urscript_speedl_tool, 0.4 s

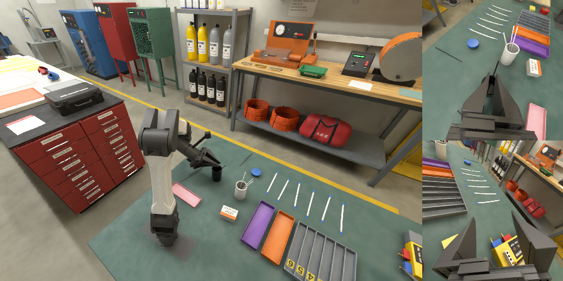R 549 542 145, -28 30 91, 73 -56 40, 75. L 28 553 510, 79 56 -26, -34 5 -94, 14. Camera 656, 0 64 77, 100 0 0

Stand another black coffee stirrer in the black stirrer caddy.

speedl(in_tool([0.000, 0.000, 0.000, 0.00, 0.00, 0.00]), a=5) # right
rq_move(0) # right
speedl(in_tool([0.056, 0.041, -0.096, 0.00, -0.19, 0.40]), a=5) # left
rq_move(209) # left
